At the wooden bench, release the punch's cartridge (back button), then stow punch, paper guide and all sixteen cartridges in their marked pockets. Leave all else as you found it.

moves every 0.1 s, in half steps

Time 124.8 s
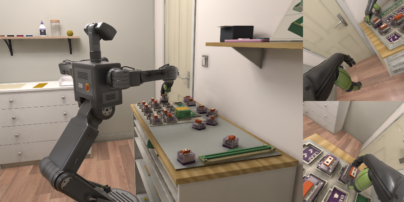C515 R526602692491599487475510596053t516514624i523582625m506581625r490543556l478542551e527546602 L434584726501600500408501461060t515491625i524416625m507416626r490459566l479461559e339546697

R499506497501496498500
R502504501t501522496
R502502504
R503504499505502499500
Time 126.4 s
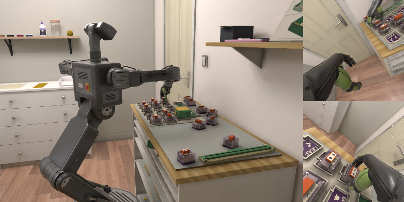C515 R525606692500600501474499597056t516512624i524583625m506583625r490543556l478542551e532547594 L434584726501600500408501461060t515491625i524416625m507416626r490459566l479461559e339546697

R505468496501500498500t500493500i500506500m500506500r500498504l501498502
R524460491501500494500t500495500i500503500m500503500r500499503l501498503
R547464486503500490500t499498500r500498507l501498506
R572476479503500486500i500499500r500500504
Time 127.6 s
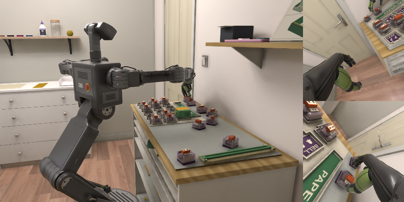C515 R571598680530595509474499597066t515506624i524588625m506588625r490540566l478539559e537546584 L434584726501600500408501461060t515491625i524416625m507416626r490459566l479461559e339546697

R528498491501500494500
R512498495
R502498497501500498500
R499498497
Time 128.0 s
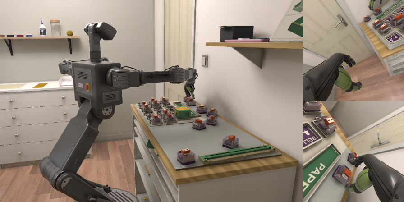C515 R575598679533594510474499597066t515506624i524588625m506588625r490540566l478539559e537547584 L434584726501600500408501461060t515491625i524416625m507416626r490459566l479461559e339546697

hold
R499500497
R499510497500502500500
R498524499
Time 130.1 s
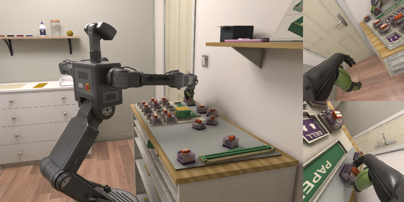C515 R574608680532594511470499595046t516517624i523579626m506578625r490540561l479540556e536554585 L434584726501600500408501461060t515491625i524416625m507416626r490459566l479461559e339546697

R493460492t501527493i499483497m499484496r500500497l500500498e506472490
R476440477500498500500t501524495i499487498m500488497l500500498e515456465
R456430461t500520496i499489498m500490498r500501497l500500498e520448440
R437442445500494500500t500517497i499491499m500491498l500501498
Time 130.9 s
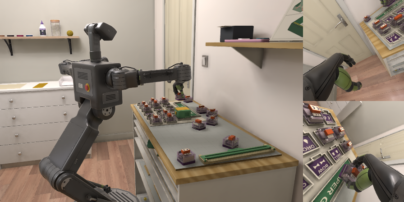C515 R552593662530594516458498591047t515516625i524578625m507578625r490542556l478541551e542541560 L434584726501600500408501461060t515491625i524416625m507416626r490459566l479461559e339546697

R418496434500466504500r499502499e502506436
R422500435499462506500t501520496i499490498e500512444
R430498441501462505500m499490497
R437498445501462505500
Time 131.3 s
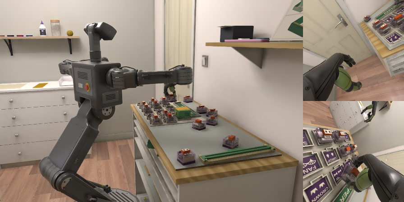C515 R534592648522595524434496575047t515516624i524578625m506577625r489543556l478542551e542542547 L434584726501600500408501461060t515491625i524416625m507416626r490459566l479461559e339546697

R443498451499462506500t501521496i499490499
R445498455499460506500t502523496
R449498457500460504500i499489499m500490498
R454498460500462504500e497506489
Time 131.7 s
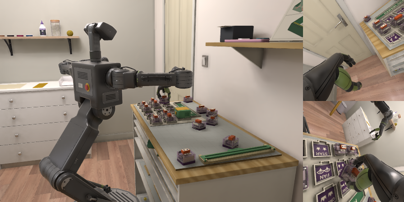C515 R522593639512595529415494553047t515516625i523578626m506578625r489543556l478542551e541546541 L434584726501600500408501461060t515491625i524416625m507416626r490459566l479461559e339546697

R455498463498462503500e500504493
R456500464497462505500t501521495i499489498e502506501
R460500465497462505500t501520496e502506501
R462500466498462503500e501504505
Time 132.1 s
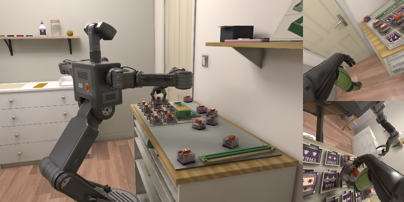C515 R514593633502596529405493531047t515516624i523578625m506577625r489543556l478542551e541547541 L434584726501600500408501461060t515491625i524416625m507416626r490459566l479461559e339546697

R462502469498464503500i500490499m500491498
R462506469497464505500
R464506470498462503500
R464510470496462502500
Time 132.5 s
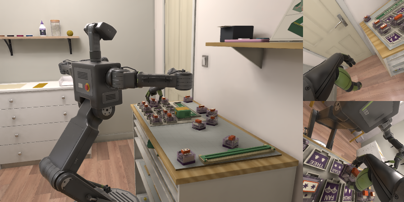C515 R504595626491596526400491500047t515516624i524578626m507578625r489543556l478542551e541548543 L434584726501600500408501461060t515491625i524416625m507416626r490459566l479461559e339546697

R468514472496464502500t501519497
R472520477496468502500i499491499
R477522480497474501500
R487522486499484502500e501502510
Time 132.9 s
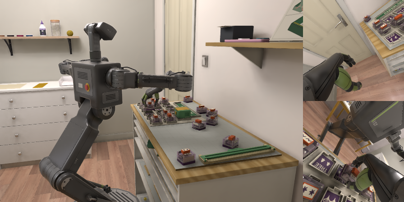C515 R499599621485597521403490479047t515516624i524578626m507578625r489543556l478542551e542551547 L434584726501600500408501461060t515491625i524416625m507416626r490459566l479461559e339546698

R493520492499492502500e500500507
R496512495e500506504
Re500502500
hold
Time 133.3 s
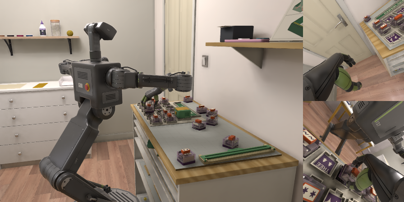C515 R498602621484597521403489477047t515516624i524578626m507578625r489543556l478542551e542552548 L434584726501600500408501461060t515491625i524416625m507416626r490459566l479461559e339546698

hold
R501506498
R502512501501500498500
R502512504
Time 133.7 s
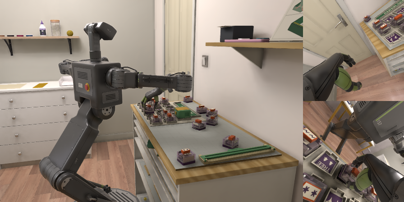C515 R498604621485597521403489477047t515516624i524578626m507578625r489543556l478542551e542552548 L434584726501600500408501461060t515491625i524416625m507416626r490459566l479461559e339546697

R504506505503500499500
R502506501506500497500
R497506494510500494500
R493510489518500489500
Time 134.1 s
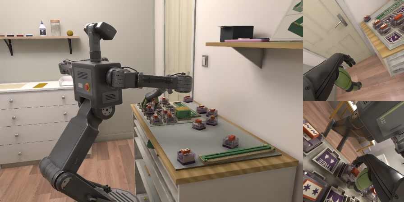C515 R498606621488596526403494477047t515516624i524578626m507578625r489543556l478542551e542553547 L434584726501600500408501461060t515491625i524416625m507416626r490459566l479461559e339546697

R494512487521500487500
R496508491514500492500
hold
hold
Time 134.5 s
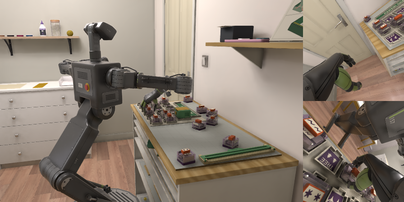C515 R498608621493594534403501476047t515516624i524578626m507578625r489543556l478542551e541553542 L434584726501600500408501461060t515491625i524416625m507416626r490459566l479461559e339546698

hold
hold
hold
Rt501509499i499495499m500495499
R499500497t500501500i500499500m500499500
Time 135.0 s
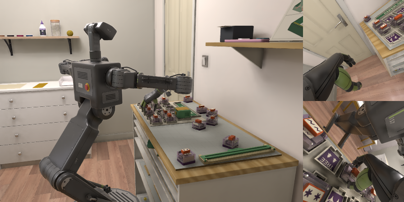C515 R498608621492594534403501476048t515515625i524578626m507578625r489543556l478542551e541553543 L434584726501600500408501461060t515491625i524416625m507416626r490459566l479461559e339545698

R499498497t500498500i500502500m500502500
R499494497t500497500i500505500m500505500
R500480496t500491500i500511500m500511500r500499502l500499501
R503464495500502500500t500490500r501496504l500500503
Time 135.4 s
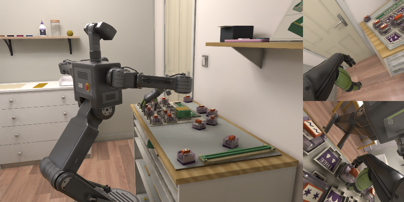C515 R498605620492594534403501477063t515508625i524586626m507586626r490542557l478541552e541553542 L434584726501600500408501461060t515491625i524416625m507416626r490459566l479461559e339545698

R521452487498508499500t500494500r500499505l500499503
R543446476497514498500i500501500m500501500r500499503l501498506
R565452463494522499500r500501504
R580464453493528500500r500501504e484480435
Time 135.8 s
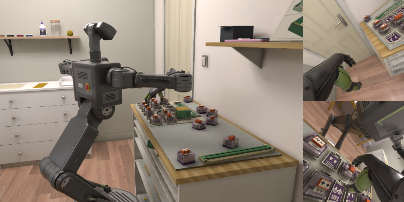C515 R508595615497595531401501489069t515504625i524589626m507589626r490541562l478539558e540549535 L434584726501600500408501461060t515491625i524416625m507416626r490459566l479461559e339545698

R588478447491532499500r500501503l501500502e480484434
R589486445491534499500r500500502e478490441
R587492444488534500500
R586494443488534500500r500499501
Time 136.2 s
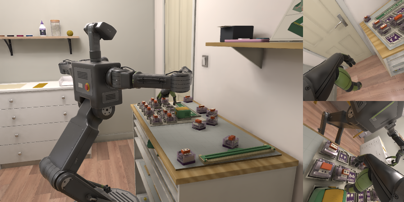C515 R528592603503597524401500514069t515504625i524589626m507589626r490541565l479539559e535546521 L434584726501600500408501461060t515491625i524416625m507416626r490459566l479461559e339545698

R582498441490536501500
R579498439490536501500r500499501
R572498438489536503500
R568498438489536503500
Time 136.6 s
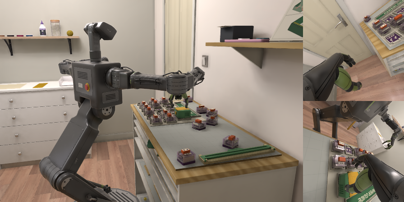C515 R544592590506599516408500540069t515504625i524589626m507589626r490540566l479539559e530547513 L434584726501600500408501461060t515491625i524416625m507416626r490459566l479461559e339545698

R564498437489536503500
R560498435491534504500
R557500433490534506500
R552502433490536506500
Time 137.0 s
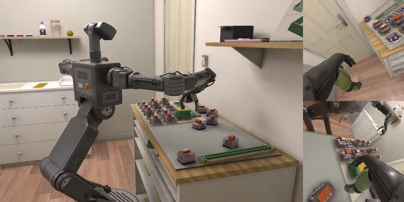C515 R557593575505600507422499562069t515504625i524589626m507589626r490540566l479539559e526547507 L434584726501600500408501461060t515491625i524416625m507416626r490459566l479461559e339545698

R547504435493534505500
R539508435493532505500
R532514444494528506500
R523518456495522504500
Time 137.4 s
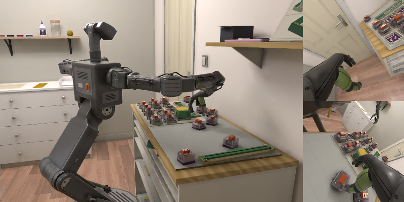C515 R565595563502600503436499577069t515504625i524589626m507589626r490540566l479539559e523547503 L434584726501600500408501461060t515491625i524416625m507416626r490459566l479461559e339545698

R514518471496514502500
R506516485497508501500
R500510496
hold
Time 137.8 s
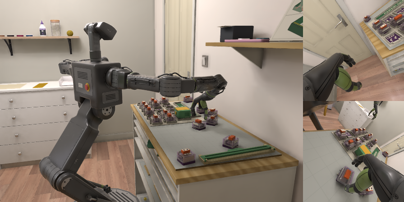C515 R567598559501600501442500581069t515504625i524589626m507589626r490540566l479539559e522547502 L434584726501600500408501461060t515491625i524416625m507416626r490459566l479461559e339545698

hold
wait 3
R498498503
hold
hold
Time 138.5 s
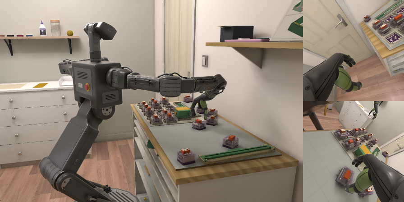C515 R567598560501600501442500581069t515504625i524589626m507589626r490540566l479539559e522547502 L434584726501600500408501461060t515491625i524416625m507416626r490459566l479461559e339545698

hold
R499512502
R497526501
R498536499
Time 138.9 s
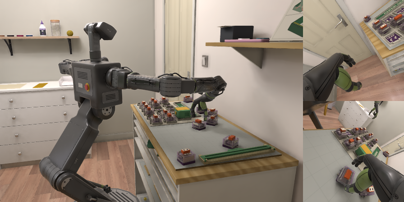C515 R567600560501600501442500581069t515504625i524589626m507589626r490540566l479539559e522547502 L434584726501600500408501461060t515491625i524416625m507416626r490459566l479461559e339545698

R498536499
R499530502
R500520500
R498510499
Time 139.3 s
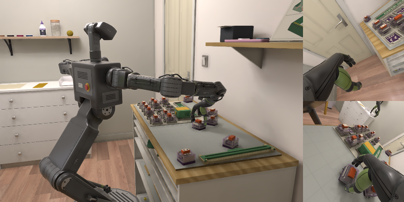C515 R567608560501600501442500581069t515504625i524589626m507589626r490540566l479539559e523548503 L434584726501600500408501461060t515491625i524416625m507416626r490459566l479461559e339545698

hold
hold
hold
R500498500500502500500t500511500i500490500m500489500
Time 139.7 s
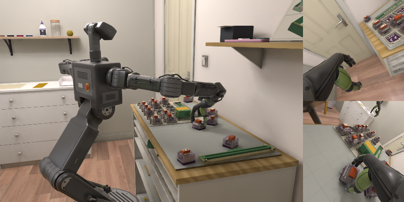C515 R567608560501600501442500581068t515505625i524589626m507588626r490540566l479539559e523548503 L434584726501600500408501461060t515491625i524416625m507416626r490459566l479461559e339545698

R500498500500504500500
R498498499500504500500i500491500m500495500
Rt500499500i500500499m500499500
R498498499500502500500t501512499i499495499m499493498r500500499l500500499
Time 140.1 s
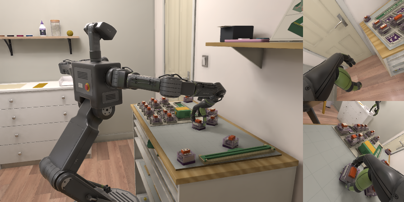C515 R567608560501600501444500583056t515510625i524581625m507581626r490540566l479539559e522548502 L434584726501600500408501461060t515491625i524416625m507416626r490459566l479461559e339545698

R500498500500504500500t502527495i498488498m499486496r500500497l500500497
R500496500500504500500t503536492i498483498m499482495
R499492502500504500500t502533492r500500497l501500497
R498476503t501532493m500482496r500500497
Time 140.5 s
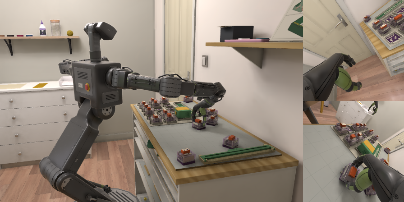C515 R567608560500600501446500584052t516513625i523580625m506580625r490540563l479539556e522548502 L434584726500600500408501461060t515491625i524416625m507416626r490459566l479461559e339545698

R499456506t501528494i499485498m500484496r500500497l501501498
R497430521500502500500t501524495i500487498m500486497r500500497l500500498
R495412541498504499500t500520497i500490499m500488498l500500498
R492416567497504501500t500517498i499492499m500490498r500501497l500500498
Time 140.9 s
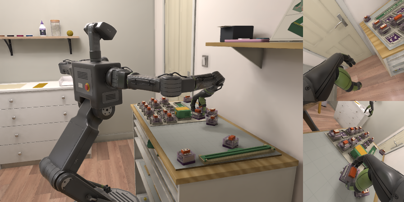C515 R566595564501600500448500585052t515512624i524580625m506580625r490540559l479539554e523547502 L434584726500600500408501461060t515491625i524416625m507416626r490459566l479461559e339545698

R487434587497506501500t500515498i499493499m500491498l500501498
R481454602497506501500t500513498i499494499m500492498
R476472606497506501500t500514498r499501499l500501499
R471484608497508501500t501518498i500493499m500491498l500501499
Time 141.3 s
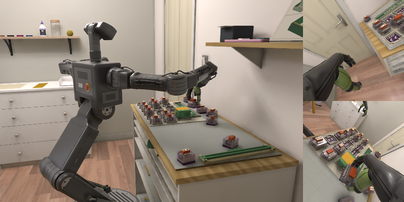C515 R563585585500600498451502587053t515511624i524579625m506579625r490541557l479541552e530547512 L434584726500600500408501461060t515491625i524416625m507416626r490459566l479461559e339545698

R464492606497508501500t501522497i500491499m500489498r500501499e532496553
R458496605497508501500t501523497r500501499e532494557
R453498602497508501500r500502499e528496560
R448498599497508501500t501521497i499491499e524498562
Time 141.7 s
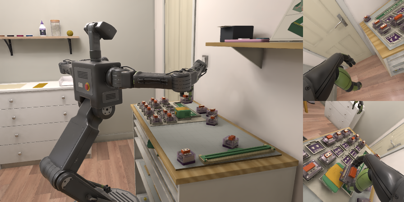C515 R555584607498600495456504590053t515512624i524579625m507580626r490543556l478541551e536546524 L434584726500600500408501461060t515491625i524416625m507416626r490459566l479461559e339545698

R443498599497508501500e521494565
R439496594497508501500e520494566
R436496592497506501500t501519497e517492572
R433498589499506502500e513492570
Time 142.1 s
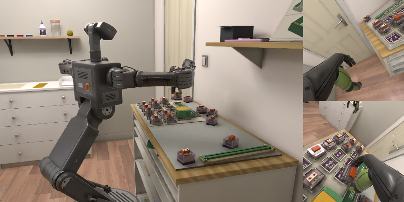C515 R541584631497600492462506592053t515512624i524579625m507579626r490543556l478541551e541545539 L434584726500600500408500461060t515491625i524416625m507416626r490459566l479461559e339545697

R428498586499506502500
R425496584497508501500
R424498581497508501500
R420498579499506502500t502518498i499492499m499490497e497488581
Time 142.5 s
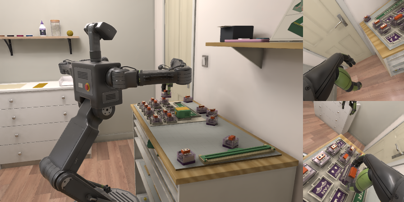C515 R524584649495599490466508594053t515512624i524579625m507579626r490543556l478541551e542543556 L434584726500600500408501461060t515491625i524416625m507416626r490459566l479461559e339545697

R418498575499506502500e492482583
R417498572499506502500m499490498
R414502570497506501500t501520498
R414506566500506500500
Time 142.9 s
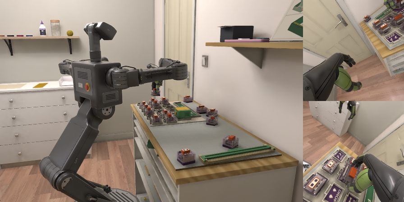C515 R509585664494599488470509595053t516511624i524579625m506579625r490543556l478541551e540540574 L434584726500600500408501461060t515491625i524416625m507416626r490459566l479461559e339545697

R413514563500506500500e471490583
R412526560499506502500
R417534556499506502500
R431550544499504502500
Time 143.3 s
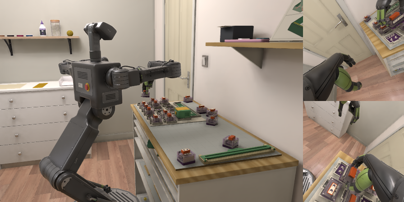C515 R488591679492599487474511596053t516512624i524580625m506579626r490543556l478541551e533540592 L434584727501600500408501461060t515491625i524416625m507416626r490459566l479461559e339545697

R451558529500504500500t500521497i499491499m500489497
R473550515
R491532504
R499514497t500520497
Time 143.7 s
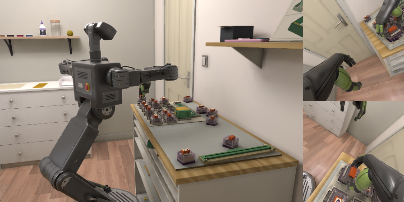C515 R483601682492599487475511596053t515512624i524580625m506579625r490543556l478541551e529545598 L434584726501600500408501461060t515491625i524416625m507416626r490459566l479461559e339545698

hold
hold
hold
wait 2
R501496494
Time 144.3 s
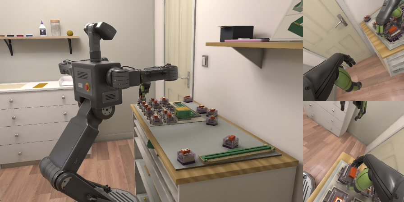C515 R483601682492599487475511596053t515512624i524580625m506579625r490543556l478541551e529546598 L434584726501600500408501461060t515491625i524416625m507416626r490459566l479461559e339545697

hold
hold
hold
R501504498499500502500
R501512498
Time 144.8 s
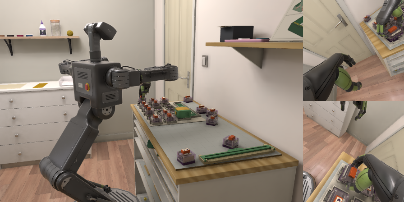C515 R484602682492599487475511596053t515512624i524580625m506579625r490543556l478541551e530546598 L434584726501600500408501461060t515491625i524416625m507416626r490459566l479461559e339545697

R503512502e498502503
R504508505503502499500
R503504499506502497500
R498508492510500494500
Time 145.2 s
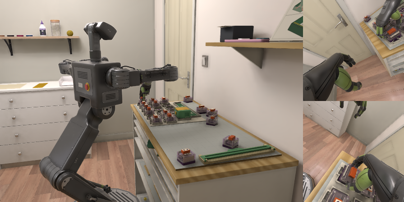C515 R484604683492599489476509597053t515512624i524580625m506579625r490543556l478541551e530547598 L434584727501600500408501461060t515491625i524416625m507416626r490459566l479461559e339545697

R495508488518500489500
R492510486521502487500
R494504490514500492500
R499500495
